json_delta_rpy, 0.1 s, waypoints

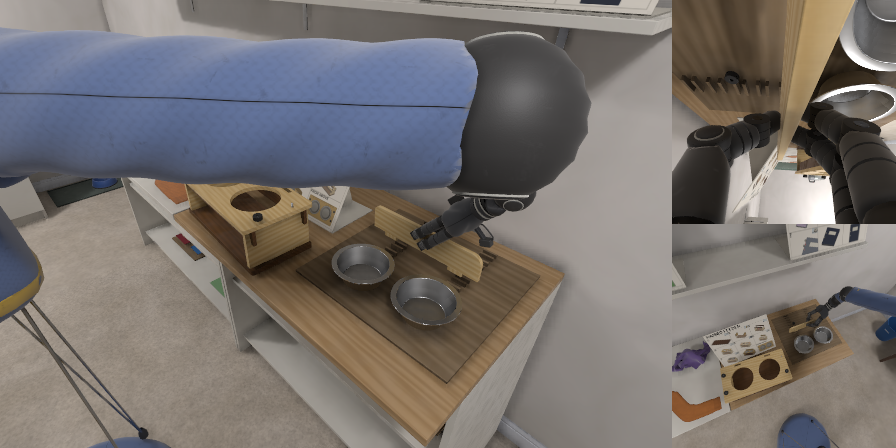R 819 -529 130, 14 66 -74, -98 19 -1, 4, tips 0 -13 176, 15 13 178, -15 14 178. Base. Camera 55 -794 685, 68 48 -56, 57 -82 0

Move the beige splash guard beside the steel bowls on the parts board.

{"arm": {"position": {"x": 0.4, "y": -0.2, "z": 10.2}, "rotation": {"roll": -0.1, "pitch": 1.0, "yaw": 0.4}, "grip": 0.00, "thumb": {"thumb_x": 0.0, "thumb_y": 22.7, "thumb_z": -12.1}, "index": {"index_x": 0.0, "index_y": -19.8, "index_z": -8.8}, "middle": {"middle_x": 0.0, "middle_y": -18.6, "middle_z": -7.4}}}
